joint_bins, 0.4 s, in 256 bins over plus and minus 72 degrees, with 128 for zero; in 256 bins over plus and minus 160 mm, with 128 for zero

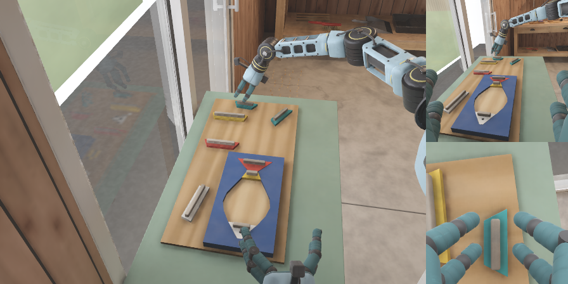R joints 71 86 -88 56 -77 49 -99, 443 -725 68, 40 -18 -90, -41 -91 0, 32, tips 19 -24 131, 19 24 131, -19 24 131, -19 -24 131. L joints 33 17 -3 91 -74 93 -152, 488 83 276, -8 -99 -7, -99 9 -8, 112, tips 19 66 131, 19 -66 131, -19 -66 131, -19 66 131. Torso joints 687. Base. Camera 612 470 866, -3 -76 -65, -100 8 -5

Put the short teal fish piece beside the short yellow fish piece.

128 128 128 129 127 128 129 73 128 128 128 128 128 128 128 128 128 128 128 128 128 128 128 128 128 128 128 255 128 128 128 128 128 128 128 128 128 128 128 128 128 128 128 128
